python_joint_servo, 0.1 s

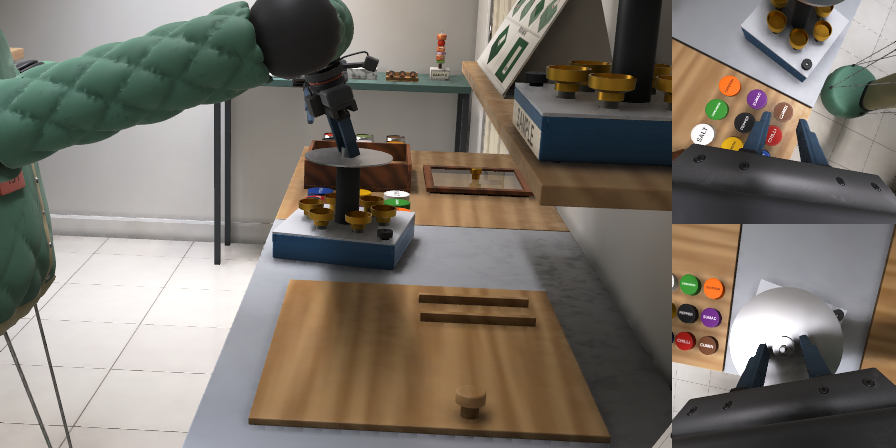R joints 110 0 -95 98 -90 78 -104, 639 326 192, 32 13 -94, 39 -92 1, 44. L joints 123 95 -107 110 117 -91 -56, 571 599 198, 12 -47 -88, -97 -25 1, 37. Torso joints 530. Base. Camera 712 -1442 547, -5 96 -27, 100 6 3
right.servo_j([1.923, 0.001, -1.652, 1.707, -1.579, 1.356, -1.810])
right.gripper.move(0.044)
left.servo_j([2.154, 1.653, -1.863, 1.917, 2.048, -1.586, -0.973])
left.gripper.move(0.037)
torso.move(0.530)
base.move(0.000, 0.000, 0.000)

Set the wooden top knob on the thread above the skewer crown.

right.servo_j([1.932, 0.003, -1.641, 1.710, -1.567, 1.367, -1.810])
right.gripper.move(0.056)
